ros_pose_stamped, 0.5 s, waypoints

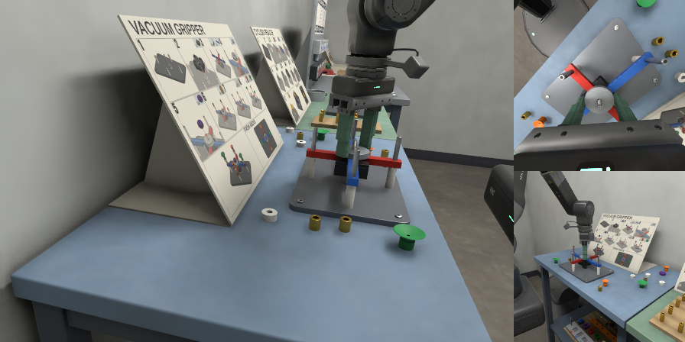R 444 74 76, 0 0 -100, 54 84 0, 53. Camera 426 703 257, 27 -89 -36, -95 -31 5
pose: {position: {x: 0.4439, y: 0.0744, z: 0.0762}, orientation: {x: -0.283, y: -0.959, z: 0.001, w: 0.000}}
gripper: {position: 0.0527}

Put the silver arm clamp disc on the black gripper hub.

pose: {position: {x: 0.4437, y: 0.0746, z: 0.0757}, orientation: {x: -0.284, y: -0.959, z: 0.001, w: 0.000}}
gripper: {position: 0.0666}
